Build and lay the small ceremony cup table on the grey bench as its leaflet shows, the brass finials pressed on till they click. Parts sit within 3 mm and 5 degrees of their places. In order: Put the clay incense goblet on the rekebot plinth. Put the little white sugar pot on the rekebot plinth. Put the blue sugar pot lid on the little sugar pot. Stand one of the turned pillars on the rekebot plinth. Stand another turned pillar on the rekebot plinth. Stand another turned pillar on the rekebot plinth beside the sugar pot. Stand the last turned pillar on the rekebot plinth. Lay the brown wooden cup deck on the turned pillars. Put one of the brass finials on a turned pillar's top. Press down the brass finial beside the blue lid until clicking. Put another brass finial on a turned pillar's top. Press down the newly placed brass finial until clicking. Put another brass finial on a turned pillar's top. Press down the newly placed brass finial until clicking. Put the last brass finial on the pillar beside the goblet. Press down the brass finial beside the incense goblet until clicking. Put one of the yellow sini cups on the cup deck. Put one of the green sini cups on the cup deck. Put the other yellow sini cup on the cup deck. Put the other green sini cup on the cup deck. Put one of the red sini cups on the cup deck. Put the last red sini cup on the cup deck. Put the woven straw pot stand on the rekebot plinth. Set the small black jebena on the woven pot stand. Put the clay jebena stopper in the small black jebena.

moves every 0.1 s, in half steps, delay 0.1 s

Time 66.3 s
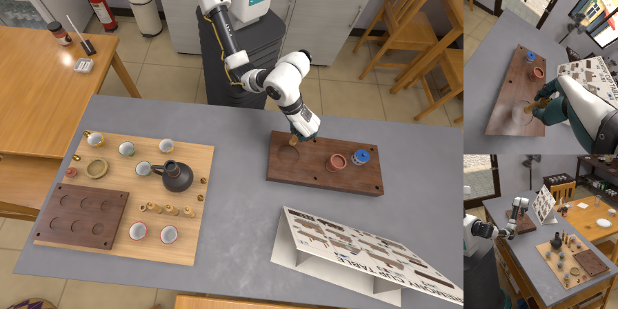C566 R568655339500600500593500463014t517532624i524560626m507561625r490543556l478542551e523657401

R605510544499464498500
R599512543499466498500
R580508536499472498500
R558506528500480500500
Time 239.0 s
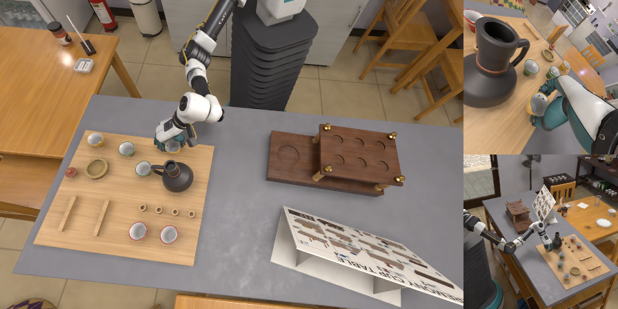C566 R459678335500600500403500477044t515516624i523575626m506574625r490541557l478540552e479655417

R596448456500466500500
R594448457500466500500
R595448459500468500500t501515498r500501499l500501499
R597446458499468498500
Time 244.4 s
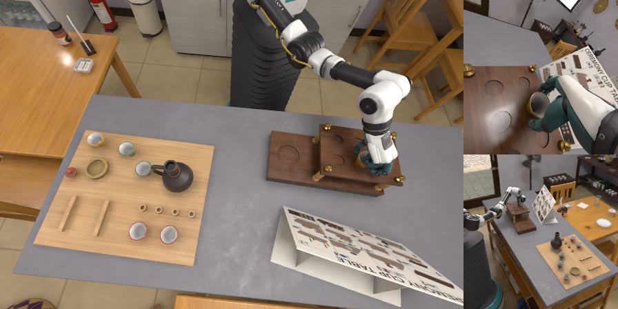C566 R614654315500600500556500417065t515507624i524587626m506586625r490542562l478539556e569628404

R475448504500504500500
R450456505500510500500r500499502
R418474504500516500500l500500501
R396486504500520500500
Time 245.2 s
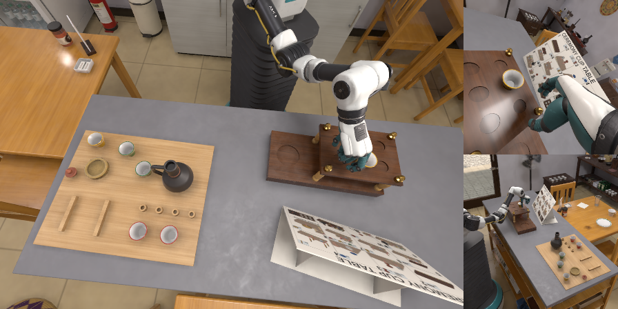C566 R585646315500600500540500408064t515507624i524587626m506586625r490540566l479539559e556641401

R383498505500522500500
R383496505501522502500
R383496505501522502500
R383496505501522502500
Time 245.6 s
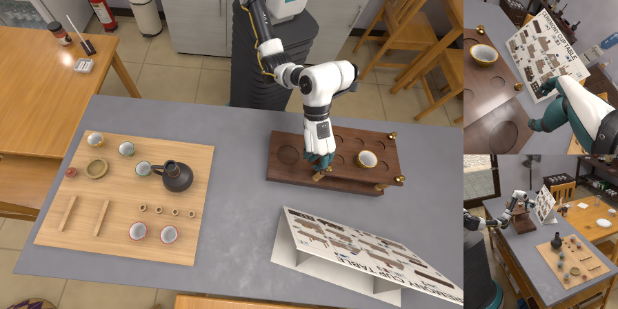C566 R559646316500600500524500403064t515507624i524587626m506586625r490540566l479539559e542647399

R383496505500522500500
R382496503500524500500
R383496505500524500500
R383496505500522500500
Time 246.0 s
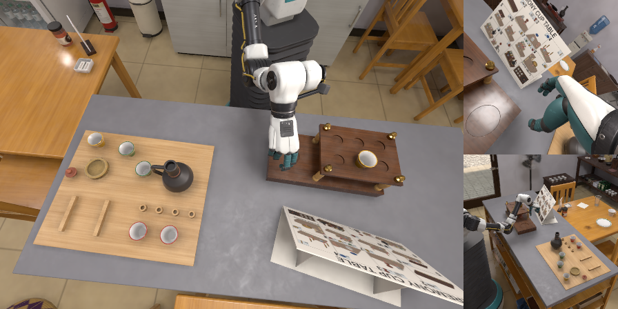C566 R539646316500600500510499401064t515507624i524587626m506586625r490540566l479539559e525651398

R383496505501522502500
R383496505501522502500
R383496505500522500500
R383496505500522500500
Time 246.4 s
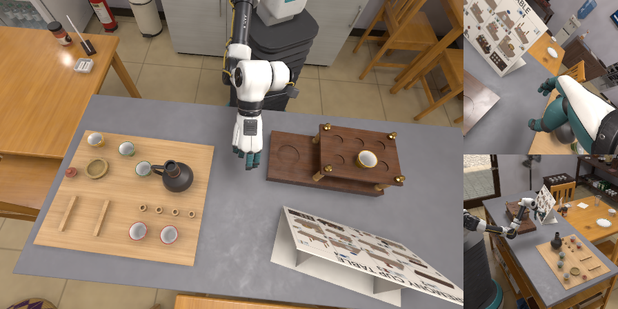C566 R513646316500600500494500400064t515507624i524587626m506586625r490540566l479539559e505650400

R381496506500522500500
R383496505498522501500
R383496505498522501500
R383496505500524500500
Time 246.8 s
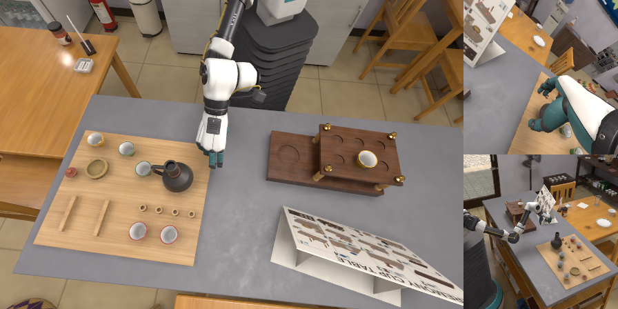C566 R492646316500600500481500402064t515507624i524587626m506586625r490540566l479539559e486646404

R383494505500524500500
R383496505500522500500
R383496505498522501500
R383496505498522501500
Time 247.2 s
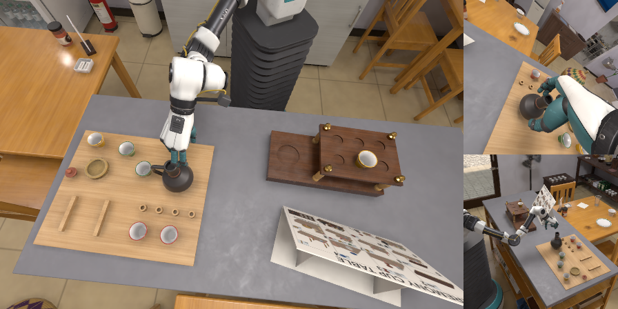C566 R466646316500600500464500407064t515507624i524587626m506586625r490540566l479539559e472638409

R383500505498522501500
R383508505500522500500
R389526505500522500500
R399546505498520501500
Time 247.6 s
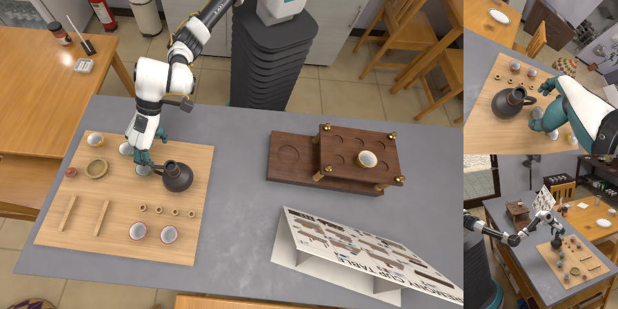C566 R446648317501600500452501412064t515507624i524587626m506586625r490540566l479539559e466632412

R416570504498516501500
R434588504498514501500
R458600503
R477600503500506503500
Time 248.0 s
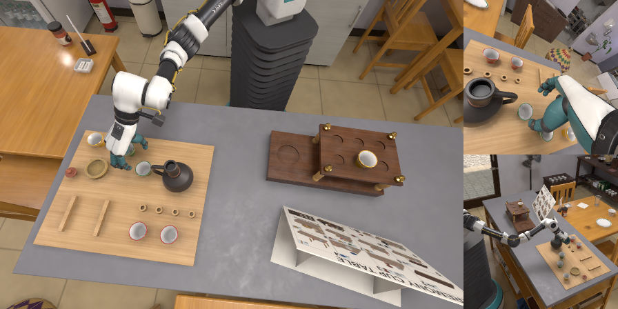C566 R429665317501600500443500418064t515507624i524587626m506586625r490540566l479539559e466635413

R493584503
R500562503
R503530503
hold
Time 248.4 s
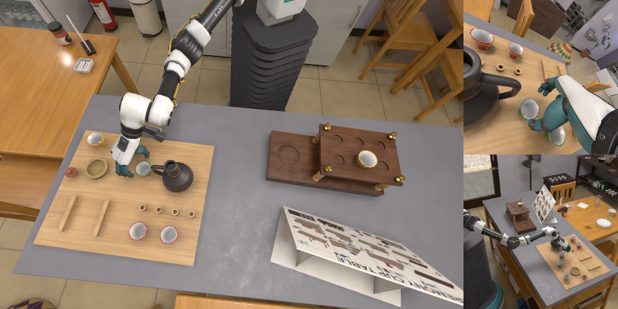C566 R427678317500600500442500419064t515507624i524587626m506586625r490540566l479539559e468639414

hold
hold
hold
R502518506
R502538509
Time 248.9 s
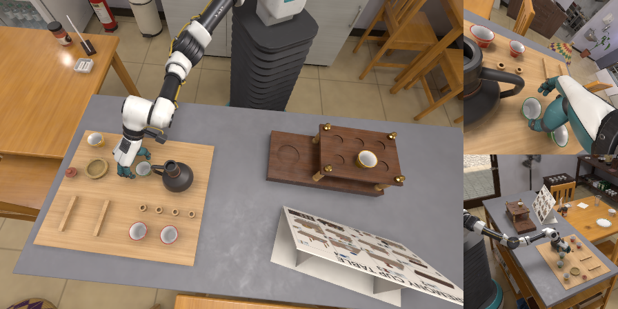C566 R427679317500600500442500419064t515507624i524587626m506586625r490540566l479539559e468640414

R503548507
R504536505
R504520505
hold
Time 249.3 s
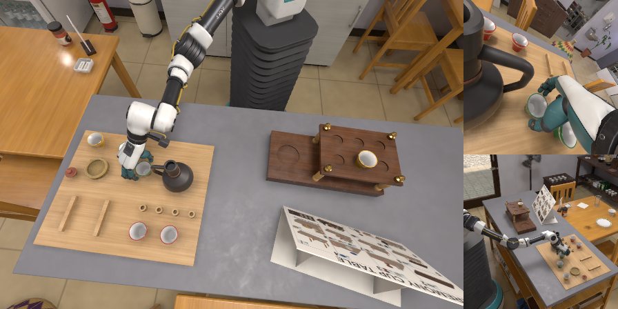C566 R428687317500600500442500419064t515507624i524587626m506586625r490540566l479539559e470643414

R501496504
hold
hold
Rt500505500i500496500m500495500
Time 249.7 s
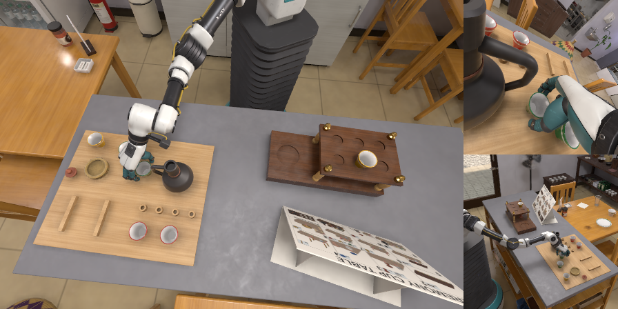C566 R428688317500600500442500419064t515507624i524587626m506586625r490540566l479539559e470643414

hold
Rt500505500i500496500m500495500
Rt500504500i500496500m500495500
Rt500504500i500495500m500495500
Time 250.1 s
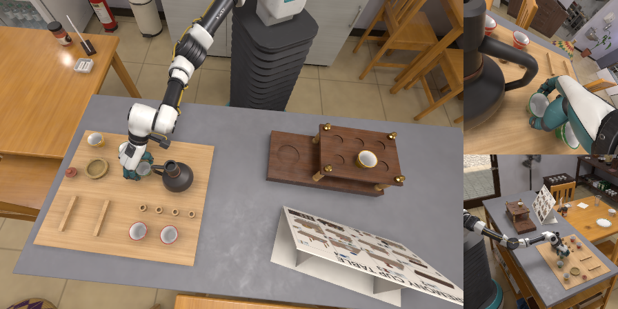C566 R428688317500600500442500419053t516513624i524582626m506580625r490540566l479539559e470643414

Rt499504500i500495500m500495500
Rt499504500i500495500m500495500
Rt500499500i500494500m500498500
Rt500501500i500499500
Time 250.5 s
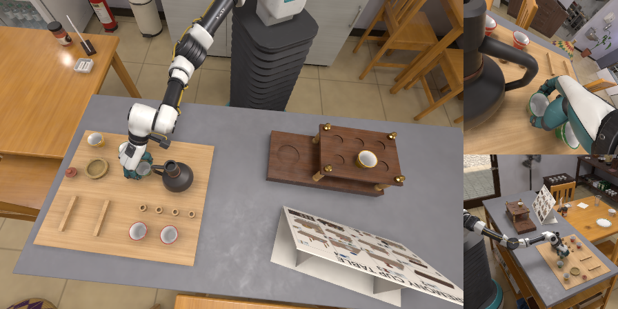C566 R428688317500600500442500419047t515514625i524576626m506576626r490540566l479539559e470643414

Rt501507499i500498499m500497499r500500499l500501499
Rt501514498i499496499m500495498r500500497l500500498
Rt501516498i499494499m500494498l501500497
Ri499493499m500493498r500500497l501501497
Ri499492499m500492498r500500497l501501497
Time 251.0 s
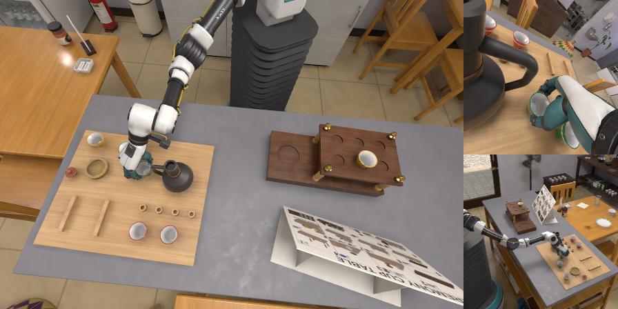C566 R428688317500600500442500419044t515517624i524576625m506576625r491540563l479539557e470643414

R502482506t500514498
R502460506r500500497l500500498
R501430504
R501404504r499500497l500500498
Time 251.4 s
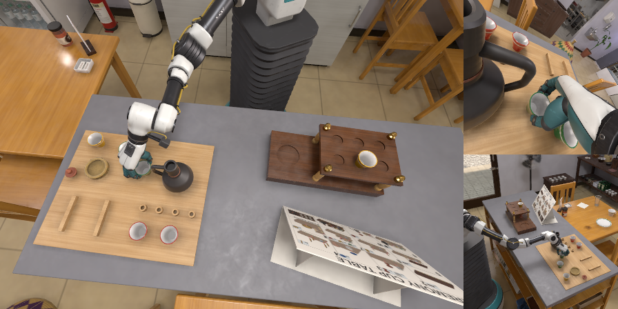C566 R428684317500600500441500419044t515517624i524576625m506575625r491540560l479540554e468641415

R505386503
R508378504
R518378501r500501499l500501499
R533384499500498500500
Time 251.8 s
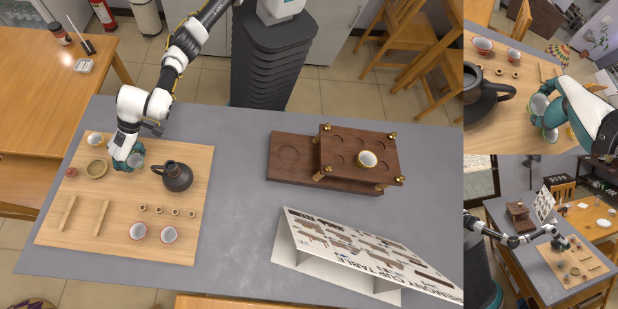C566 R428663317500600500442499419044t515517624i524576625m506575625r490540558l479540552e466633413

R556396496
R578412491500496500500r500501499l500501499
R598436488
R610456486502496499500
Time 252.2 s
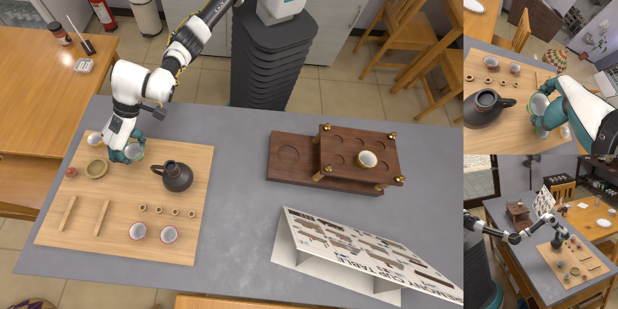C566 R440644315500600499443499418044t515517624i524576625m506575625r490541557l478541551e472632406

R616476484502496499500r500502499
R617488483500496500500
R618498484500496500500
R618500484500496500500
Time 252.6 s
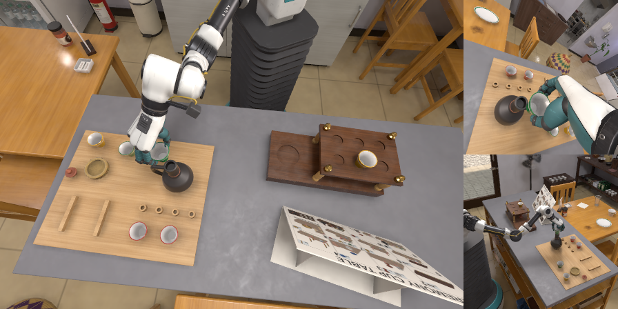C566 R465641311500600500445500416044t515517624i524576625m506575625r490543556l478542551e486636399

R618500484500496500500
R618502484500496500500
R618504484500496500500
R618508484500494500500
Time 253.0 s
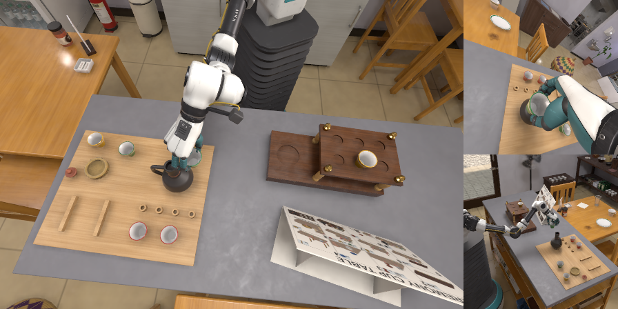C566 R485641308500600500447500415044t515517624i524576625m506575625r490543556l478542551e504640394

R617508483
R617510483500496500500
R618510484500496500500
R617512486500496500500
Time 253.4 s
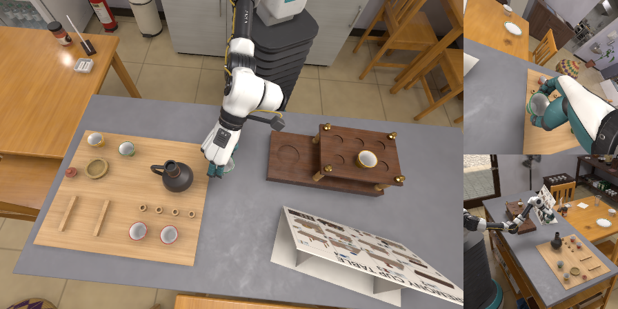C566 R510644304500600500450500414044t515517624i524576625m506575625r490543556l478542551e521640392

R616510484500496500500
R611510485500496500500
R597508486499496498500
R575506491
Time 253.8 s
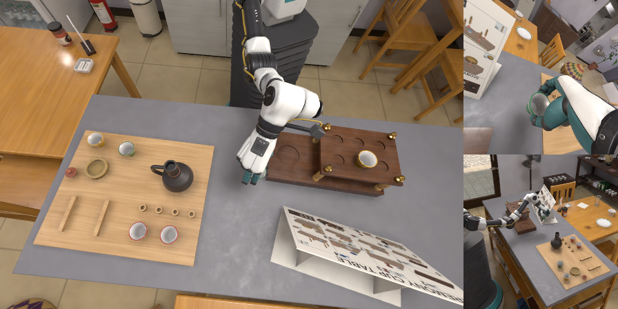C566 R530647301500600500452500412044t515517624i524576625m506575625r490543556l478542551e536636392

R546502496499498498500
R521500501
hold
hold
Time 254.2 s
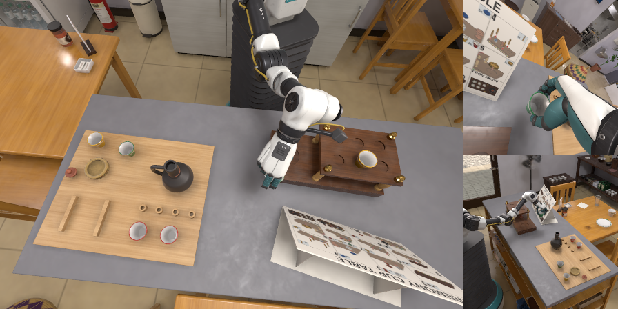C566 R538648299500600500453500412044t515517624i524576625m506575625r490543556l478542551e540635393

hold
B500500501
B502499509
B504496524
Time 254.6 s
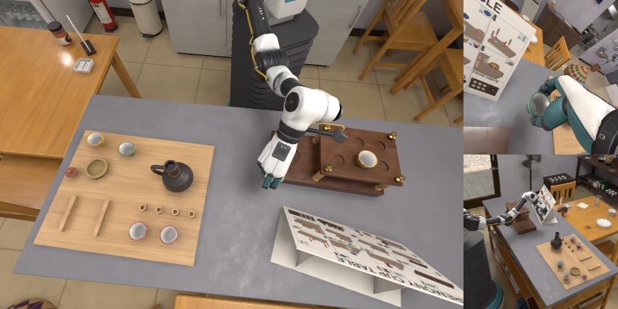C566 R541648299501600500455500411044t515517624i524576625m506575625r490543556l478542551e541635392

B507493542
B510492556
B512491564
R504496502500500503500 B513490568
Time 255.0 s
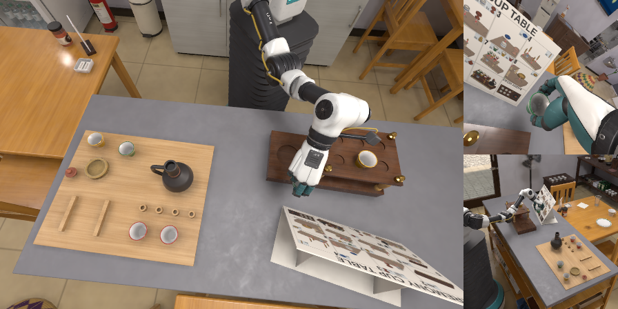C566 R567648293501600500467500405044t515517624i524576625m506575625r490543556l478542551e554635386

B512490566
B510491559
B508493547
B505496530
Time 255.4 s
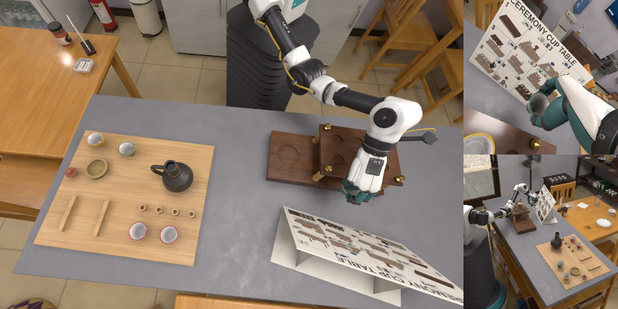C566 R600648291499600500484500401044t515517624i524576625m506575625r490543556l478542551e572635381

B502498512
hold
hold
hold
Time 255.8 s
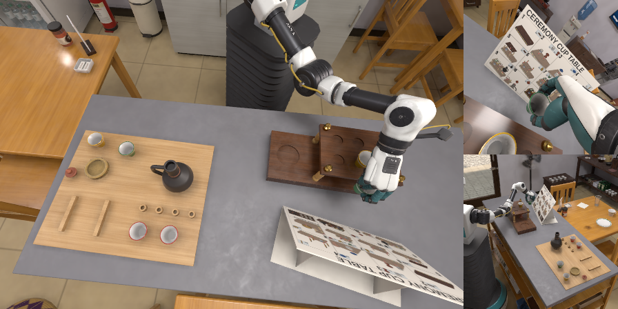C566 R603648292500600500486500401044t515517624i524576625m506575625r490543556l478542551e574635380

hold
hold
hold
hold
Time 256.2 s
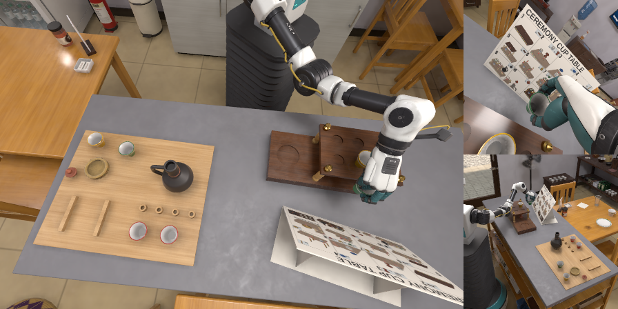C566 R603648291500600500486500401044t515517624i524576625m506575625r490543556l478542551e574635380

R519496511
R542496517500498500500
R569496529
R584494537
R590496554500496500500
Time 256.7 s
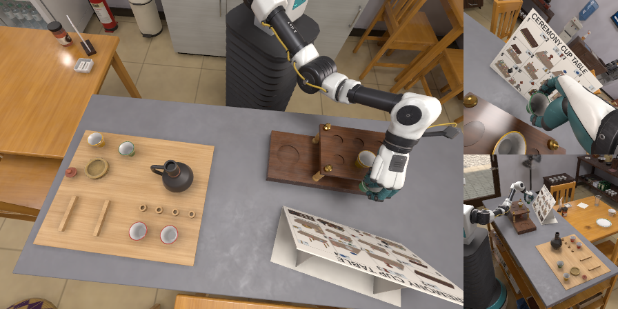C566 R615648296500600500487500401044t515517624i524576625m506575625r490543556l478542551e580632384

R584494566
R572496576500496500500
R559498576
R537510555
